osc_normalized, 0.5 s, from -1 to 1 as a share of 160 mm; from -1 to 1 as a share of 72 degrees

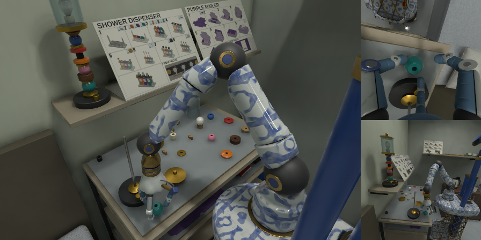R 354 247 63, -11 12 -99, 31 95 8, 63, tips 0 -40 141, 34 20 141, -34 19 142. Base. Camera -98 485 734, 65 -54 -54, -66 -75 -5

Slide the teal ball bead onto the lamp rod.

[-0.005, 0.014, -0.159, 0.000, 0.000, 0.000, 0.11, 0.000, 0.000, 0.000, 0.000, 0.000, 0.000, 0.000, 0.000, 0.000, 0.000, 0.000, 0.000]
